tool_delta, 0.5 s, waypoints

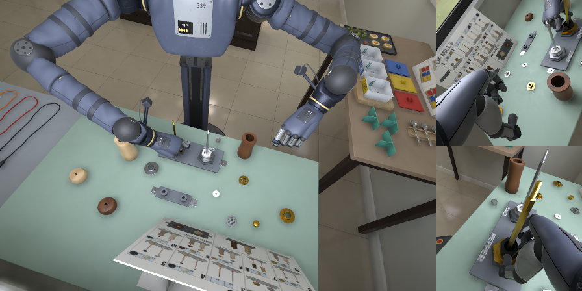R -99 674 442, 9 91 40, 97 1 -24, 17, tips 16 25 107, 17 67 108, 6 45 63, -10 43 56, -22 42 51. L 251 519 379, 0 100 1, 76 0 65, 30, tips 15 -16 107, 16 -77 108, 6 -44 74, -10 -40 66, -21 -39 59. Base. Camera 711, 7 83 55, 100 -9 0

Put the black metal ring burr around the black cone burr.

R499500502500500500485t500507497i501491496m500499501r500500500l501500501 L500500500500500500501t500500500i500500500m500500500r500500500l500500500 B500500500
